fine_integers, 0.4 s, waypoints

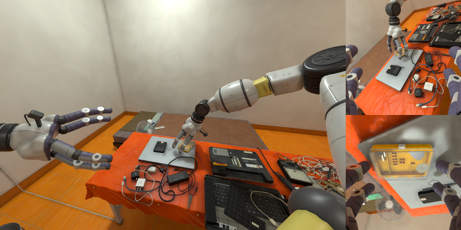R 803 -411 55, 31 20 -93, -54 84 0, 149, tips 29 -88 235, 29 87 235, -29 87 235, -29 -87 235. L 666 47 348, 5 -95 -30, -92 7 -38, 202, tips 29 117 235, 29 -117 234, -29 -117 234, -29 117 234. Camera 192 -39 635, 81 -38 -44, -42 -91 0
80298,-41080,5525,-7815,26620,1557,14888,2948,-8771,23495,2948,8677,23483,-2948,8727,23500,-2948,-8695,23505,66578,4734,34805,12135,-17438,13267,20170,2948,11689,23451,2948,-11691,23447,-2948,-11691,23447,-2948,11691,23447

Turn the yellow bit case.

80310,-41161,5325,-7793,26561,1512,13594,2948,-7805,23495,2948,7926,23476,-2948,7927,23500,-2948,-7894,23505,66597,4759,34772,12139,-17432,13266,20170,2948,11689,23451,2948,-11692,23447,-2948,-11692,23447,-2948,11692,23447
